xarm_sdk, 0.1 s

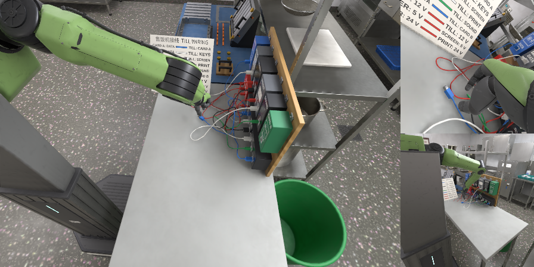R 312 -541 914, 0 -15 -99, 96 -28 4, 16, tips 15 25 124, 16 68 125, 7 43 74, -10 41 66. Base. Camera -371 -570 1628, 61 3 -79, 8 -100 2
arm.set_servo_cartesian([312.3, -541.4, 914.4, 177.8, 8.1, 73.2])
arm.set_gripper_position(138)
arm.move_thumb(15.4, 25.2, 124.3)
arm.move_index(15.5, 68.4, 125.2)
arm.move_middle(6.6, 43.2, 73.6)
arm.move_ring(-9.8, 40.6, 66.0)
base.move(0.0, 0.0, 0.0)

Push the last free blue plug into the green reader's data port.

arm.set_servo_cartesian([307.6, -543.2, 903.0, 177.1, 2.4, 69.6])
arm.move_thumb(15.7, 25.8, 124.2)
arm.move_middle(6.6, 43.0, 73.5)
arm.move_ring(-9.8, 40.6, 66.1)
